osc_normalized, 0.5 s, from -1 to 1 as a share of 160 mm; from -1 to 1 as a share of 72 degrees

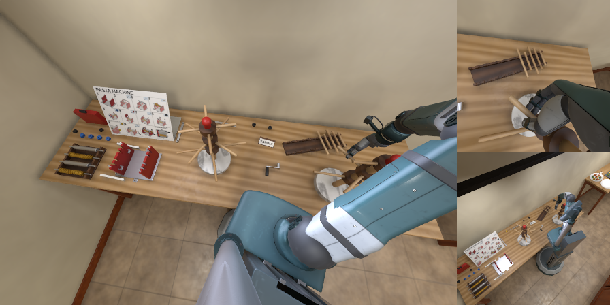R 493 -150 1099, -54 28 -79, 70 -37 -61, 15, tips 16 31 124, 24 61 126, 7 62 126. Base. Camera -6 200 1737, 38 19 -90, 45 -89 0

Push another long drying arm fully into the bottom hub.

[0.091, 0.069, 0.045, 0.001, -0.001, 0.021, 0.66, 0.000, 0.000, 0.000, -0.006, -0.001, 0.000, -0.007, 0.004, -0.001, 0.000, 0.000, 0.000]
